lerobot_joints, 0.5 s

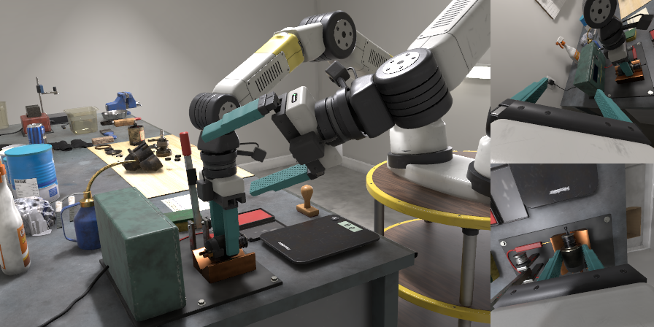R joints -16 57 -4 60 -6 65 16, 741 -1 60, 0 0 -100, 0 100 0, 47. L joints 24 37 7 78 65 56 11, 803 201 284, 59 -70 -39, -60 -6 -80, 110. Camera 1096 819 470, -43 -86 -27, -89 46 -6
{"right_j1.pos": -15.9, "right_j2.pos": 57.2, "right_j3.pos": -4.2, "right_j4.pos": 60.4, "right_j5.pos": -5.7, "right_j6.pos": 64.6, "right_j7.pos": 15.8, "right_grip.pos": 43, "left_j1.pos": 24.0, "left_j2.pos": 37.1, "left_j3.pos": 6.7, "left_j4.pos": 78.0, "left_j5.pos": 65.4, "left_j6.pos": 56.0, "left_j7.pos": 11.0, "left_grip.pos": 100}

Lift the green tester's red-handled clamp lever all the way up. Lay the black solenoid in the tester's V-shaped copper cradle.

{"right_j1.pos": -15.9, "right_j2.pos": 57.3, "right_j3.pos": -4.2, "right_j4.pos": 60.6, "right_j5.pos": -5.7, "right_j6.pos": 64.3, "right_j7.pos": 15.8, "right_grip.pos": 34, "left_j1.pos": 24.0, "left_j2.pos": 37.1, "left_j3.pos": 6.7, "left_j4.pos": 78.0, "left_j5.pos": 65.4, "left_j6.pos": 56.0, "left_j7.pos": 11.0, "left_grip.pos": 100}
